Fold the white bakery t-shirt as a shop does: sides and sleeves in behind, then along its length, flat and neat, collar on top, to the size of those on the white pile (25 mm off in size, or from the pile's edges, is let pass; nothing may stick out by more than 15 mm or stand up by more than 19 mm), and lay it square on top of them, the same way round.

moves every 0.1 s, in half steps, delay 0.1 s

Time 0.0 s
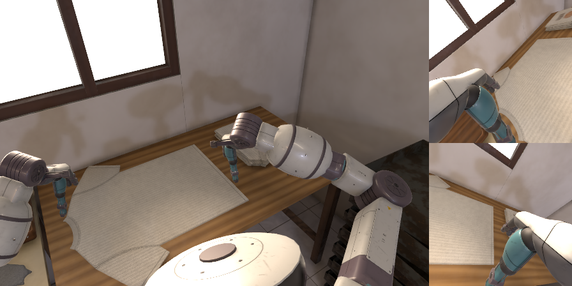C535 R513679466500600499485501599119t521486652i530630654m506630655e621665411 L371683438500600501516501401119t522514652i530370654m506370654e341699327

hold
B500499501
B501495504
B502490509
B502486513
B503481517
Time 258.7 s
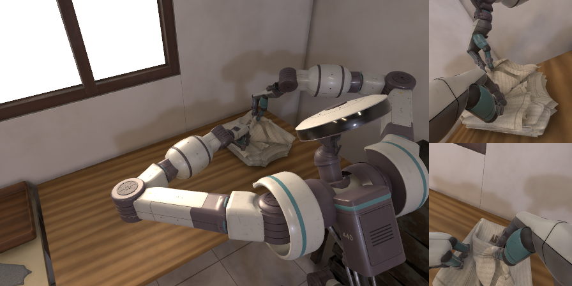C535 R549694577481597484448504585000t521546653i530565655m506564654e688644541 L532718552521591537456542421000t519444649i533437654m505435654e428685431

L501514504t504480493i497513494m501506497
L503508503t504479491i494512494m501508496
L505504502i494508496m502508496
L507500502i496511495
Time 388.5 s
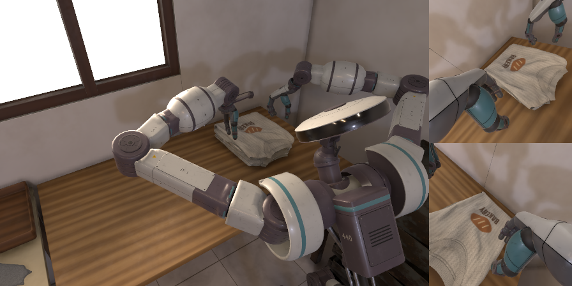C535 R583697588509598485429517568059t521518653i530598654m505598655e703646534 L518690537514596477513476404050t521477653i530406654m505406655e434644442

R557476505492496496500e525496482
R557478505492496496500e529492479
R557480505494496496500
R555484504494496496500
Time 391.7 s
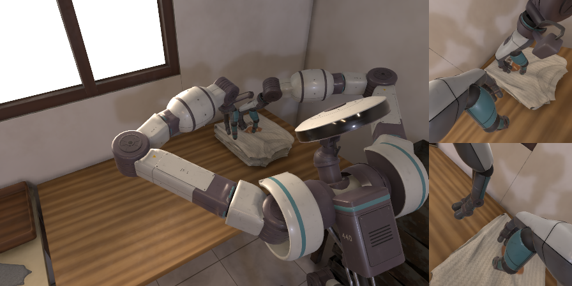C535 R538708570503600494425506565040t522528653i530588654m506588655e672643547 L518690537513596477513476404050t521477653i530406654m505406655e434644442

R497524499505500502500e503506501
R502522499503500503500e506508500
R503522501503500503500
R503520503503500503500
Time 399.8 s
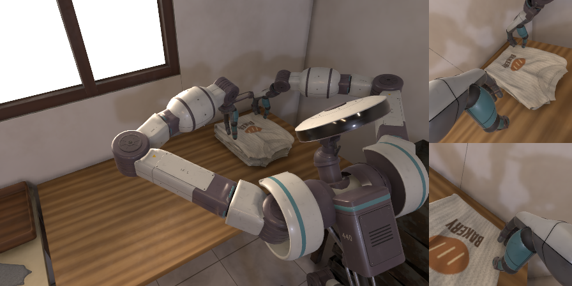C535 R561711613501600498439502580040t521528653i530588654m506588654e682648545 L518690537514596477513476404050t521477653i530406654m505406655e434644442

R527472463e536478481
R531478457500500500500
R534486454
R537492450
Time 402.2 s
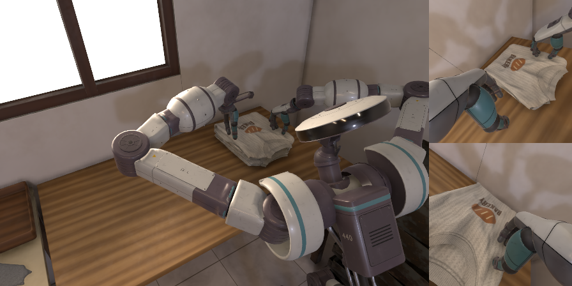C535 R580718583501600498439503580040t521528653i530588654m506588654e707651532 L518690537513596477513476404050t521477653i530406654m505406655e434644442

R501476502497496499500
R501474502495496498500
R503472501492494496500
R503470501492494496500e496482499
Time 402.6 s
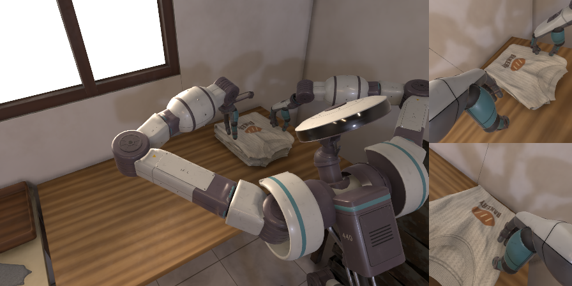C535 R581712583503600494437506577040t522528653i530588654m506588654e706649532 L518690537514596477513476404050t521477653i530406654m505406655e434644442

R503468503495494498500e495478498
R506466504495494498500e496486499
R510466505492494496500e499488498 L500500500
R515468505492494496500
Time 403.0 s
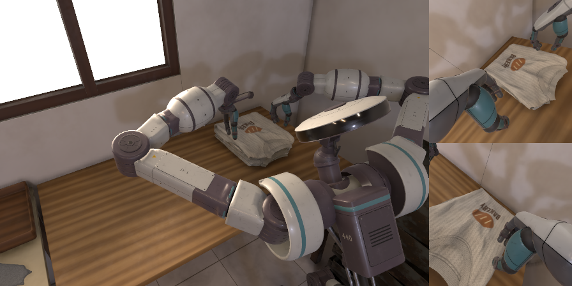C535 R582705584505599490434511574040t522528653i530588654m506588654e706646532 L518690537514597478513476404050t521477653i530406654m505406655e434644442

R520472503492492496500
R524468508492492496500
R529470509492494496500
R533472509492494496500
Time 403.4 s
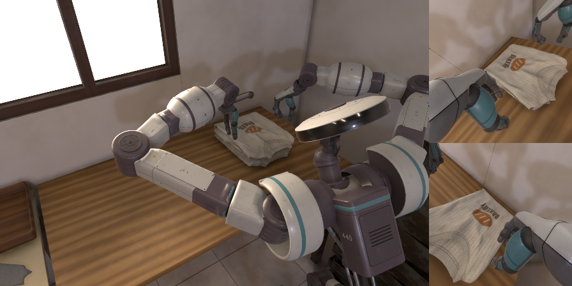C535 R587698585508598485430517569040t522528653i530588654m506588654e707645531 L518690537514596477513476404050t521477653i530406654m505406655e434644442

R538474510492494496500
R540476511492494496500
R542480510494494496500e515496488
R543480512495496498500e515498488
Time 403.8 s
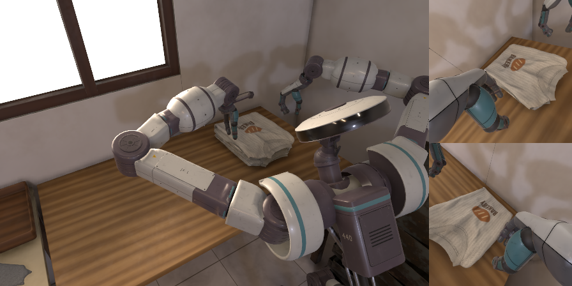C535 R596693587512597480427522565040t522528653i530588654m506588654e710645528 L518690537514596477513476404050t521477653i530406654m505406655e434644442

R540482511495496498500e515498488
R535486509
R521492505497498499500
hold
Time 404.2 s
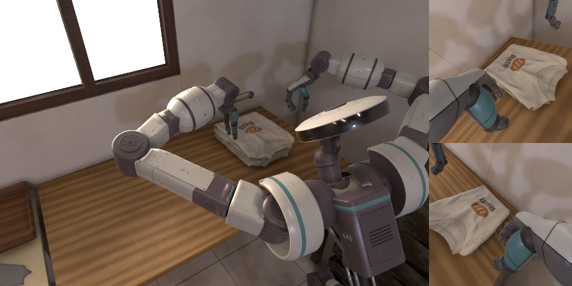C535 R603690589513597478426524563040t522528653i530588654m506588654e713645526 L518690537514596477513476404050t521477653i530406654m505406655e434644442

hold
hold
L506502521503498501500
L514504544503496503500
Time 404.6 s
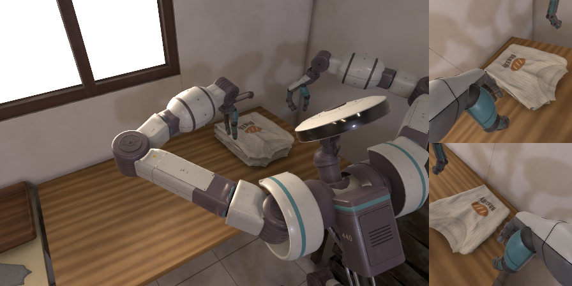C535 R603690589513597478426525563040t522528653i530588654m506588654e713645526 L518690539513597478514476404050t521477653i530406654m505406655e434644443

L517508560503494503500
L519510563503494503500e526492548
L519512563506494504500e528490547
L518514562506494504500e530492549
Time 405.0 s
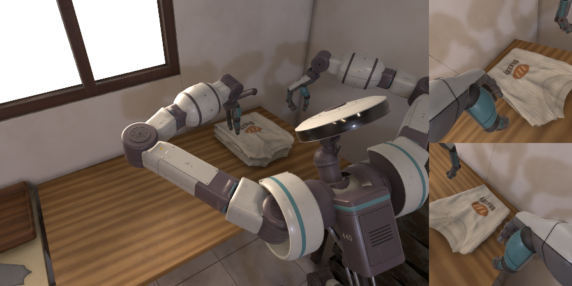C535 R604690589513597478426525563040t522528653i530588654m506588654e713645526 L522692552512597481519479404050t521477653i530406654m505406655e440643454

L517518560506492504500e530500549
R500500500 L517522558508492505500e526504542
L515526554508492505500
L513528546508492505500
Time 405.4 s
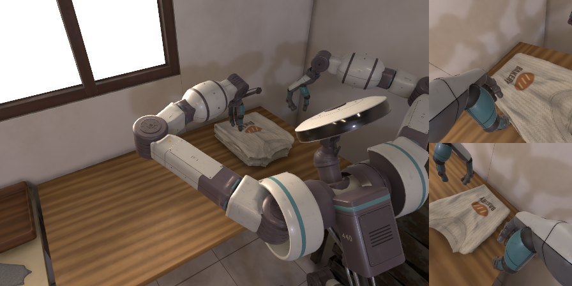C535 R603690589513597478426525563040t522528653i530588654m506588654e713645526 L526696565510598485525483405050t521477653i530406654m505406655e447643464

L510532539508492505500
L510532535508492505500
L510534526506492506500
L506534521506492506500
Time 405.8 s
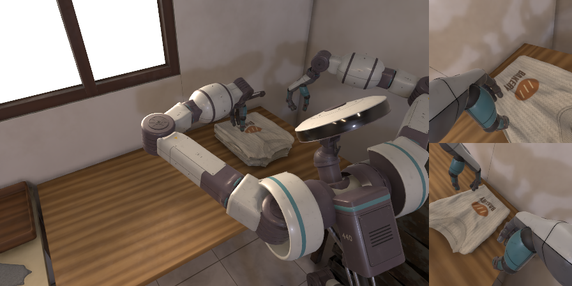C535 R603690589513597478426525563040t522528653i530588654m506588654e713645526 L528703572507599490530488405050t521477653i530406654m505406655e450645469

L504532516508492504500e509504512
L504532511508492504500
L503530508506492506500
L501528504506494504500
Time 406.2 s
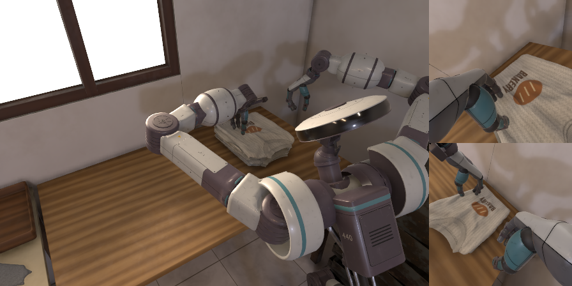C535 R603690589513597478426525563040t522528653i530588654m506588654e713644526 L528711576503600496537495407050t521477653i530406654m505406655e453647474

L501524504506494504500
L503524501504494505500
L502520499503494503500
L500516500503496503500
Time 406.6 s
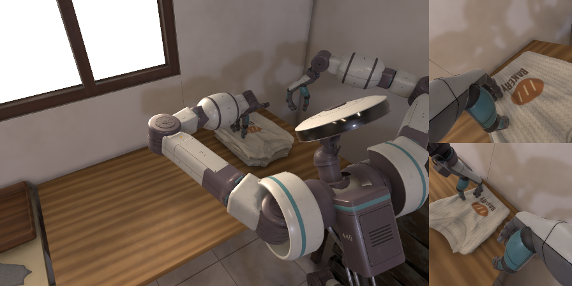C535 R603690589513597478426525563040t522528653i530588654m506588654e713644526 L529715577501600499541498409050t521477653i530406654m505406655e454649475

L500508500503498501500
hold
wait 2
L500502500
hold
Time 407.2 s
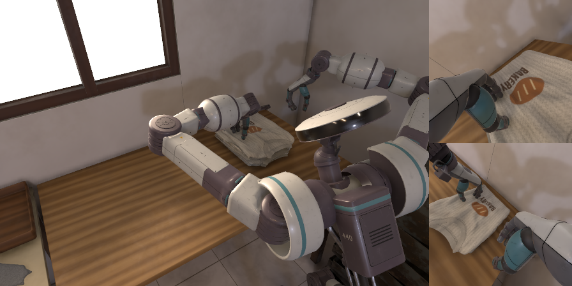C535 R603690589513597478426525563040t522528653i530588654m506588654e713644526 L529717577500600500542500409050t521477653i530406654m505406655e454650475

L498504501
hold
L496504501
L496502501
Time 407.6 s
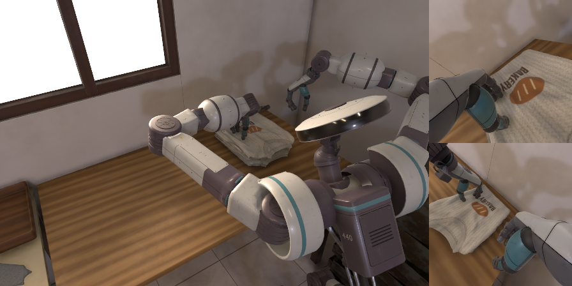C535 R603690589513597478426525563040t522528653i530588654m506588654e713644526 L528717577500600500542500409050t521477653i530406654m505406655e454650475

L494502502
L492500503
L491500503
L491500503
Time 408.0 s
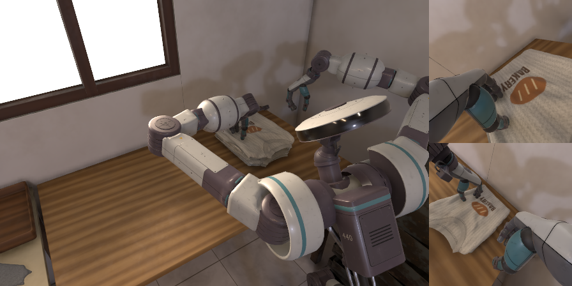C535 R603690589513597478426525563040t522528653i530588654m506588654e713644526 L527717577500600500542500409050t521477653i530406654m505406655e453651475

L491502503e499496498
L491502503e499496498
Le499496498
Li500501500
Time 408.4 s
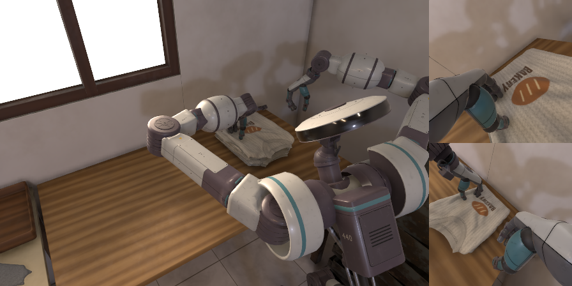C535 R603690589513597478426525563040t522528653i530588654m506588654e713645526 L525718578500600500542500409050t521477653i530406654m505407655e453650474

hold
hold
L500500500
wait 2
L498502501
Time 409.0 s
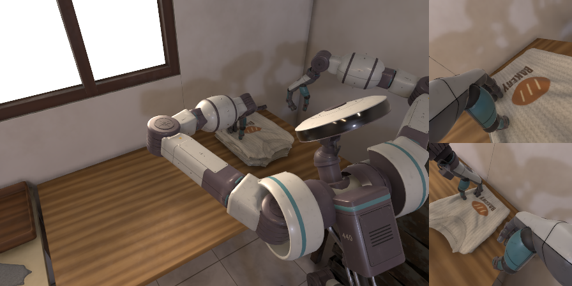C535 R603690589513597478426525563040t522528653i530588654m506588654e713645526 L525718578500600500542500409050t521477653i530407654m505407655e453650474

hold
L496502501
L497502503i500499500
L496502506m501500499
L494502506
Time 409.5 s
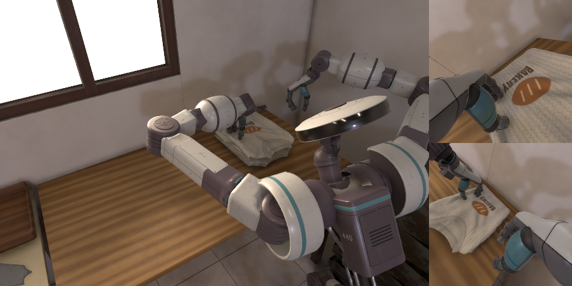C535 R603690589513597478426525563040t522528653i530588654m506588654e713645526 L524718578500600500542500409049t521477653i530407654m505407655e453650474

L494502506
L493502505
L495500504
L497500503
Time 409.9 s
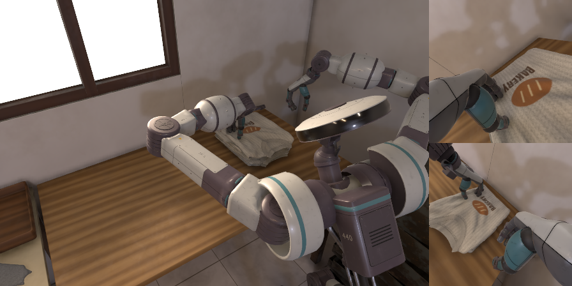C535 R603690589513597478426525563040t522528653i530588654m506588654e713645526 L523718580500600500542500409049t521477653i530407654m506407654e453651474

Lm499499501
hold
hold
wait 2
L498494501497502499500i500498501
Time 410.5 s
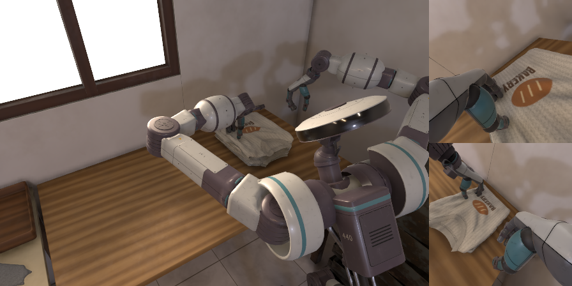C535 R603690589513597478426525563040t522528653i530588654m506588654e713645526 L523718580500600500542500409050t521477653i530407654m506407655e453651474

L498484501
L498478501497502497500
L500476500497504497500i500501500
L500472500497506497500
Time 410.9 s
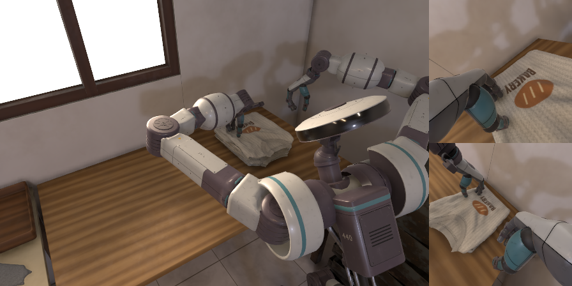C535 R603690589513597478426525563040t522528653i530588654m506588654e713645526 L523714580502600498540497408051t521477653i530405655m505406655e452649473

L499470498494506496500
L498470494494504496500i500501499e497484491
L497468491494504496500e497482491
L495468487494506496500e493486488
